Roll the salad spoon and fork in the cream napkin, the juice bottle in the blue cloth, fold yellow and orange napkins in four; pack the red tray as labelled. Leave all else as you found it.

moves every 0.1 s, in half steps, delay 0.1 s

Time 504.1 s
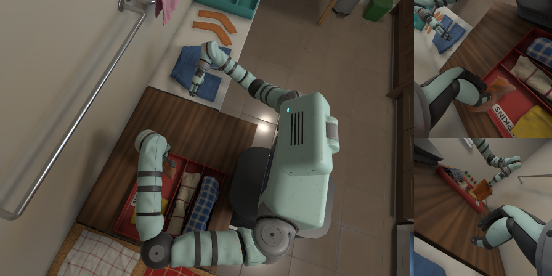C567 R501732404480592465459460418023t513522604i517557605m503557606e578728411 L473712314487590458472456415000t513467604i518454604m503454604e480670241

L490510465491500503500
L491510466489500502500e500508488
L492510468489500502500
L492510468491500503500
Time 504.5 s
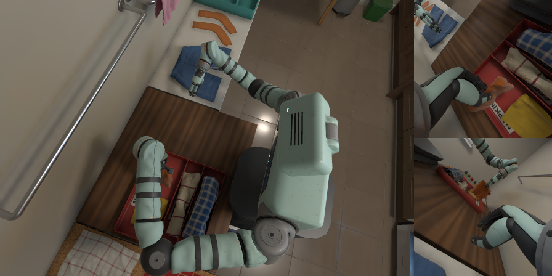C567 R501732404480592465459460418023t513522604i517557605m503557606e578728411 L470715305484585450474448419000t513467604i518454604m503454604e481670237

L494512470491500503500
L494514472491500503500
L494514472491500503500
L493514474491500503500
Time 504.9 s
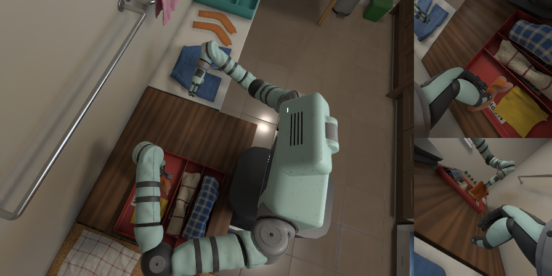C567 R501732404480592466459460418023t513522604i517557605m503557606e578728411 L469717299482582445475442422000t513467604i518454604m503454604e481671234

L495508485
L501500496
hold
hold
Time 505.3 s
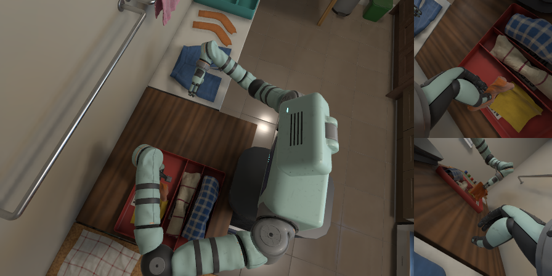C567 R501732404480592465459460418023t513522604i517557605m503557606e578728411 L467720296481579442476439425000t513467604i518454604m503454604e481671233

hold
hold
hold
hold
